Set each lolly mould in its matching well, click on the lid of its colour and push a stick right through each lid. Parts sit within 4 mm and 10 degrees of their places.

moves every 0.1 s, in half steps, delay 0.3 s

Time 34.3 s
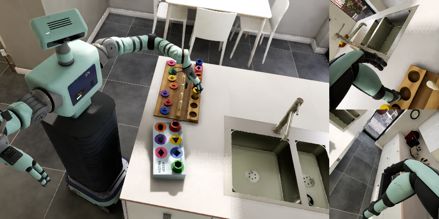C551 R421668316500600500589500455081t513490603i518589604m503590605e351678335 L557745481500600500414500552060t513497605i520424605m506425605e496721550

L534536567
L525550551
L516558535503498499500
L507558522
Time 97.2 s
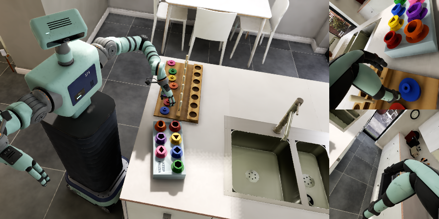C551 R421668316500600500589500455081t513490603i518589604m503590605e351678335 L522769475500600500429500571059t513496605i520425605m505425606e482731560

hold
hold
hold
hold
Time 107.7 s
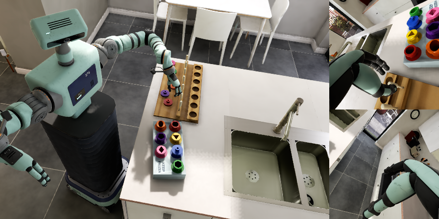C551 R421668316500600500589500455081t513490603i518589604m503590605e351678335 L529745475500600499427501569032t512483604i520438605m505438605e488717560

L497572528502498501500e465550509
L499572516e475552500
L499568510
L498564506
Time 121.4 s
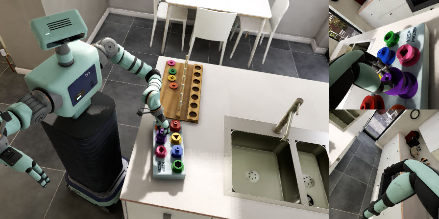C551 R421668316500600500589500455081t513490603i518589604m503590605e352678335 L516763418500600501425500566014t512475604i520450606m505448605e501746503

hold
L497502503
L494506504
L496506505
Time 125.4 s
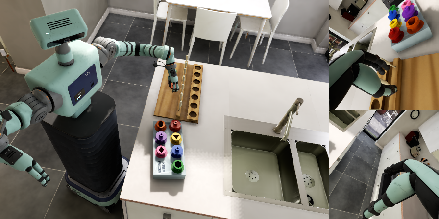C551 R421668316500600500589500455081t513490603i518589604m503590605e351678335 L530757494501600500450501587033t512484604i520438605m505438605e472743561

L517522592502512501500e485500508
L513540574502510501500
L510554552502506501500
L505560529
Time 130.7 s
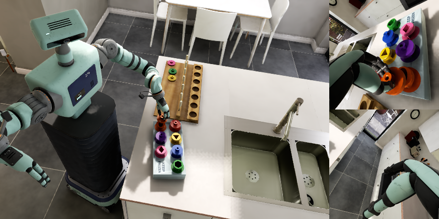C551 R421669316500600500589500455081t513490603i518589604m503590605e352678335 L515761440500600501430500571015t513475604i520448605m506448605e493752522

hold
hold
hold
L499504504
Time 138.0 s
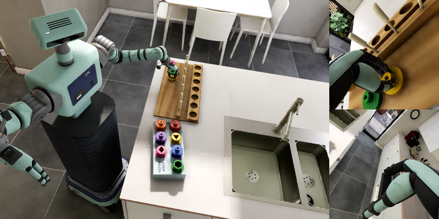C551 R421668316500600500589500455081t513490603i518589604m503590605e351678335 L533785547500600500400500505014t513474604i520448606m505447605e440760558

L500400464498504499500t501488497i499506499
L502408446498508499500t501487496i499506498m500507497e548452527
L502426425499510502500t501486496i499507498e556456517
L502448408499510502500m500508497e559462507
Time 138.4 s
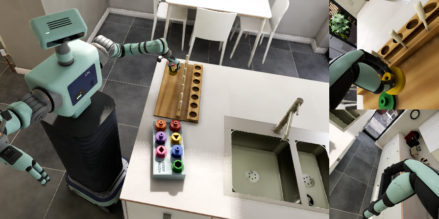C551 R421668316500600500589500455081t513490603i518589604m503590605e351678335 L534767544501600500400500506014t513474604i520449605m505447605e445752565

L503468398500512500500
L502488393500514500500
L501496391498514499500e565486478
L501498391498514499500e568494468
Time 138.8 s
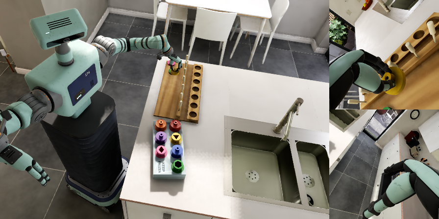C551 R421668316500600500589500455081t513490603i518589604m503590605e352678335 L534753526500600501401500513014t513474605i521449605m506447605e456743569

L501500391497514501500e571496459
L502500389497514501500e572500448
L502500389498514499500e571506440
L502500389498512499500e570508431
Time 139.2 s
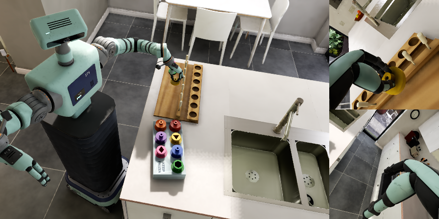C551 R421668316500600500589500455081t513490603i518589604m503590605e352678335 L534752503500600501403500523014t513474605i521449605m506447605e471738564

L502500389496514499500e562514422
L502498389496514499500e557518414
L499500390497514501500e550518407
L500500388497514501500e543514405
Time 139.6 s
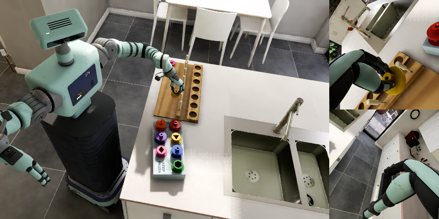C551 R421668316500600500589500455081t513490603i518589604m503590605e352678335 L535753479500600501405500532014t513474605i521449605m506447605e486738552

L500498388498514499500e535510404
L499500390498514499500e529508402
L498504394498514499500e521508406
L499506398498514499500e514506410
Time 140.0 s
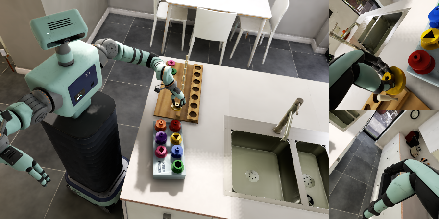C551 R421668316500600500589500455081t513490603i518589604m503590605e352678335 L535753455500600501409499541014t513474605i521449605m506447605e498741532

L500510405498512499500
L500518413498510499500
L498530430498510499500
L498540455
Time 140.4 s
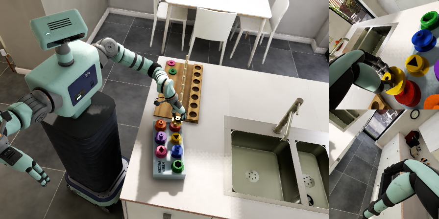C551 R421668316500600500589500455081t513490603i518589604m503590605e352678335 L535755432500600501413499549014t513474605i521449605m506447605e503742512

L499536478
L499518496499502497500
hold
hold
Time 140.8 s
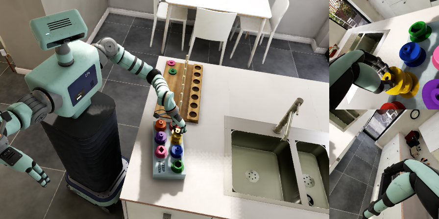C551 R421668316500600500589500455081t513490603i518589604m503590605e351678335 L535762419499600501416499554014t513474605i521449605m506447605e502744500

hold
L497502501t502486496i498506498
L497504503
L497506503
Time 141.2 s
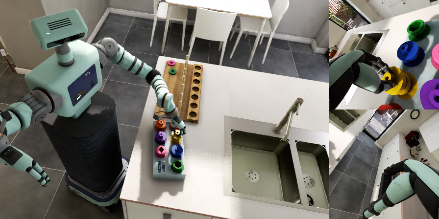C551 R421668316500600500589500455081t513490603i518589604m503590605e351678335 L536764418500600501416500554014t513474605i521449605m506447605e502745500

L497506503
L499512504
L499516502
L499518502
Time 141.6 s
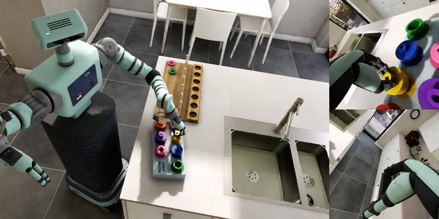C551 R421668316500600500589500455081t513490603i518589604m503590605e351678335 L535765418500600501416500554014t514474605i520449605m506447605e501745500

L499520502
L499522504
L499526504
L501526503499500502500
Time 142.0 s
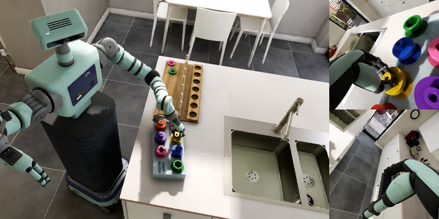C551 R421668316500600500589500455081t513490603i518589604m503590605e351678335 L535769418501600500416500554014t514474605i520449605m506448605e500747501

hold
hold
hold
L503512503t500489497i499505498m499505498
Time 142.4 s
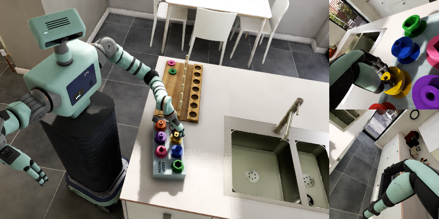C551 R419668316500600500589500455081t513490603i518589604m503590605e352678335 L535769418501600499416501554013t514474604i520449605m506447605e500747501

L503502503t500496499i500502499m500502499
L502500501t500501500i500499500m500499500
L501494503t500501500i500499500
L498466506t500501500i500498500m500498500
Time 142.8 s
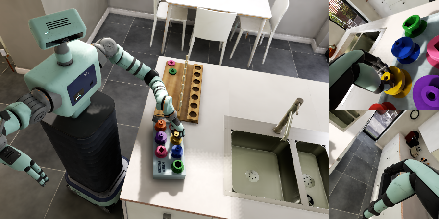C551 R420668316500600500589500455081t513490603i518589604m503590605e352678335 L535769418500600500416500554014t514474604i520449605m505447605e500747501

L497434514t500502500i500497500m500497500
L497418535500496500500t500505500i500493500m500494500
L498418561500492500500t500508500i500492500m500493500
L500438587500490500500t500506500
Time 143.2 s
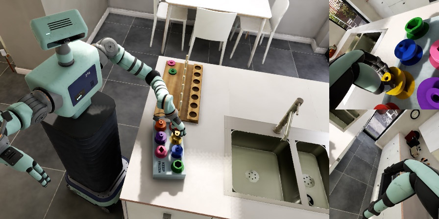C551 R421668316500600500589500455081t513490603i518589604m503590605e352678335 L535764419500600500416500554018t513476605i520447605m506445605e501746501

L501460604500490500500
L501478610502488501500t499501500
L498492611502488501500
L498498613502488501500
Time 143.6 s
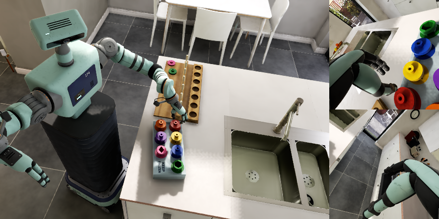C551 R421668316500600500589500455081t513490603i518589604m503590605e352678335 L535750433501600499413501549032t513483605i520439605m506438605e504741508

L498500613501486503500e466496594
L499500614499486502500e457496591
L500500612500488500500e450494591
L499500614502488501500e444490584
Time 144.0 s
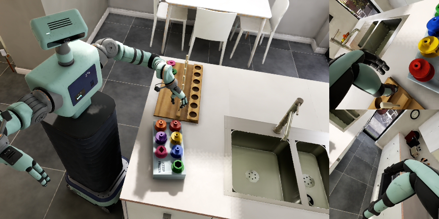C551 R421668316500600500589500455081t513490603i518589604m503590605e351678335 L535748457501600500409501541033t513484605i520438605m506438605e500739528

L499500614502486501500e440492579
L500500612502486501500e436492571
L498502611502488501500e430500563
L498500613502488501500e427504553
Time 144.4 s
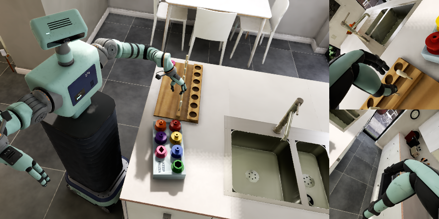C551 R421668316500600500589500455081t513490603i518589604m503590605e352678335 L535748481500600499405500533033t513484605i520438605m506438605e490739548

L498500613502486501500e428510543
L500500612502486501500e434512533
L500502612503486499500e437514525
L499502614503486499500e440514520
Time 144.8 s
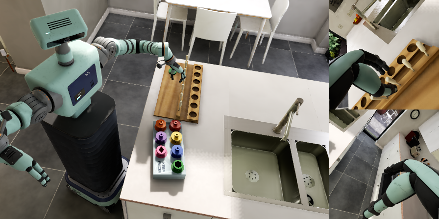C551 R421668316500600500589500455081t513490603i518589604m503590605e352678335 L535749505500600499403500524033t512484605i520438605m506438605e475739562

L499500614502488501500e449514514
L498502611502488501500e457514509
L500508608502486501500e463514504
L500520601502488501500e467518497
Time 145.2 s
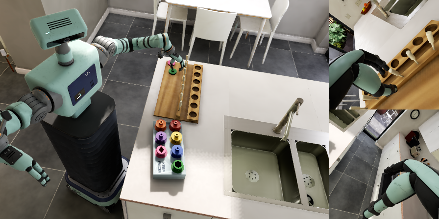C551 R421668316500600500589500455081t513490603i518589604m503590605e351678335 L536749529500600499401500514033t512484605i520438605m506438605e461742567

L500532593502488501500e471524492
L499544578502490501500e475530485
L500556563502492501500
L500564544
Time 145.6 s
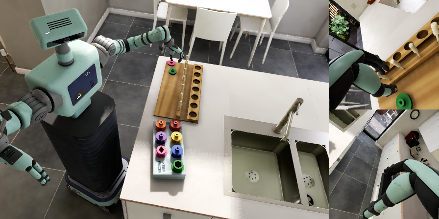C551 R421668316500600500589500455081t513490603i518589604m503590605e352678335 L536752551500600499400500506033t512484605i520438605m506438605e452745568

L499568529503496499500
L498566518
L499558508
L501532504e498520482
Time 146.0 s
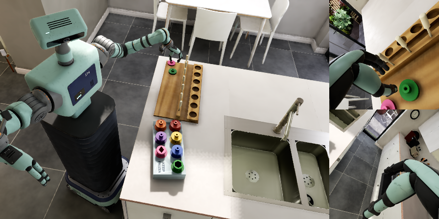C551 R421668316500600500589500455081t513490603i518589604m503590605e351678335 L536765563500600500400500501033t512484605i520438605m506438605e448752564

L500508500
hold
hold
L498516499
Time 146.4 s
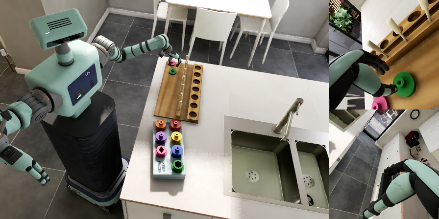C551 R421668316500600500589500455081t513490603i518589604m503590605e352678335 L536775565500600500400500500033t512484605i520438605m506438605e445758560

L497536497
L499544497
L498540499
L498522499
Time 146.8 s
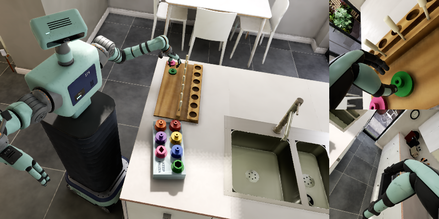C551 R421668316500600500589500455081t513490603i518589604m503590605e352678335 L535778564500600500400500500033t512484605i520438605m506438605e445759559

L500506500
hold
hold
Lt500496500i500502500m500502500
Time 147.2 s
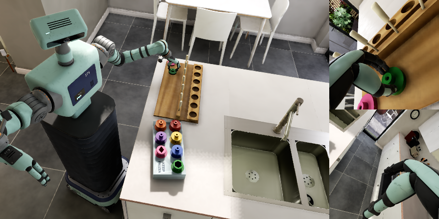C551 R421668316500600500589500455081t513490603i518589604m503590605e352678335 L535785564500600500400500500033t512484605i520438605m506438605e443762556

Lt500494500i500504500m500504500
Lt500494500m500504500
Lt500495500i500504500m500504500
Lt500495500i500504500m500504500
Lt500496500i500504500m500504500
Lt500495500i500504500m500504500
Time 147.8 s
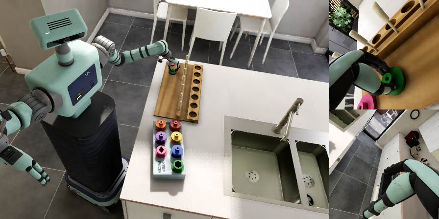C551 R421668316500600500589500455081t513490603i518589604m503590605e352678335 L535785564500600500400500500025t513479605i520441605m506441605e443762555

Lt500500499i500504500m500505500
Lt500499499i500501500m499500500
Lt500493498i500501499m500502499
Lt501487497i499502499m500503498
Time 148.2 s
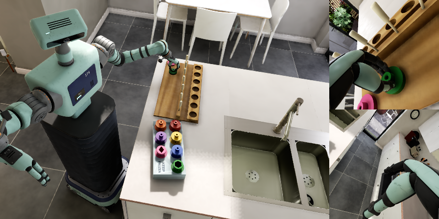C551 R421668316500600500589500455081t513490603i518589604m503590605e352678335 L535785564500600500400500500017t513475605i520445605m506445605e443762555

Lt501484496i499505499m500506498
L500492500t501486496i499506499
L500464500t501488496i499507498m500507497
L499432497
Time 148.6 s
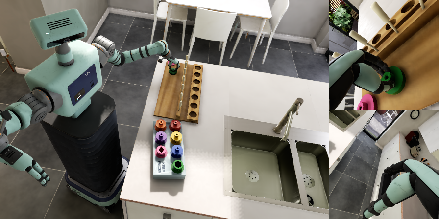C551 R421668316500600500589500455081t513490603i518589604m503590605e352678335 L535785564500600500400500500016t513474604i520446605m505445605e443762555

L500410487e518468529
L500400475499502502500i499506498e525462532
L500404456497504501500
L500416437498506499500
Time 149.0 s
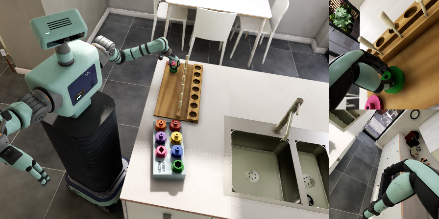C551 R421668316500600500589500455081t513490603i518589604m503590605e352678335 L535778564500600501400500500014t513473604i520446605m506445605e444759559

L500436418500510500500
L501456403500512500500
L501476397498512499500e536484500
L500490392497512501500e541494491
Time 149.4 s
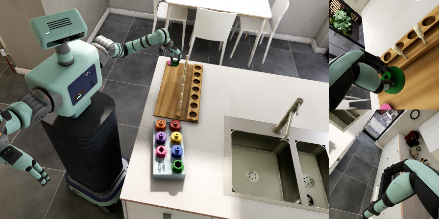C551 R421668316500600500589500455081t513490603i518589604m503590605e352678335 L535758555500600500400500503014t513473604i520447605m506446605e450750565

L501498391497512501500e545494486
L503500391498512499500e550492483
L502500393498512499500e556490477
L501500391498512499500e560492472
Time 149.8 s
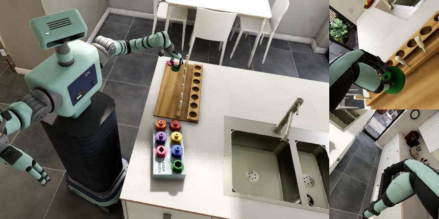C551 R421668316500600500589500455081t513490603i518589604m503590605e352678335 L535752533500600501401500511014t513473604i520447605m506446605e457746566

L499498390498512499500e565494465
L501498391498512499500e565496457
L501500391497512501500e567500447
L501498391497512501500e565504438
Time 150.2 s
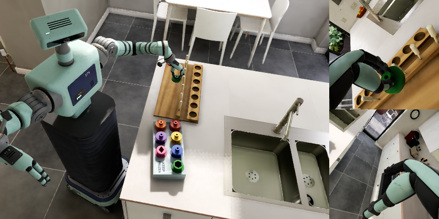C551 R421668316500600500589500455081t513490603i518589604m503590605e352678335 L536753509500600501402500520014t513473604i520447605m506446605e469744562

L501500391498512499500e562508430
L499498390498512499500e556508422
L499498390497514501500e550510415
L499498390498514499500e543510411
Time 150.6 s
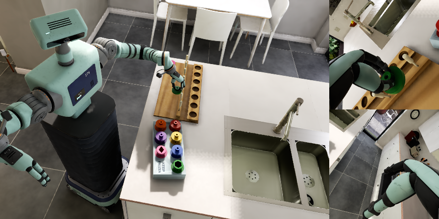C551 R421668316500600500589500455081t513490603i518589604m503590605e352678335 L536753485500600501404499528014t513473604i520447605m506446605e484743551

L499498392498512499500e537508409
L499498390498512499500e531506407
L499498390498512499500e526504405
L499498390498512499500
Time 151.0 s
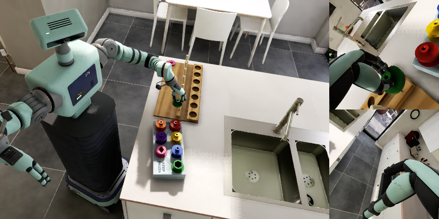C551 R421668316500600500589500455081t513490603i518589604m503590605e351678335 L536753462500600501407499537014t513473604i520447605m506446605e495744533

L499500392498512499500
L499500392498512499500
L499498392498514499500
L499498392498514499500
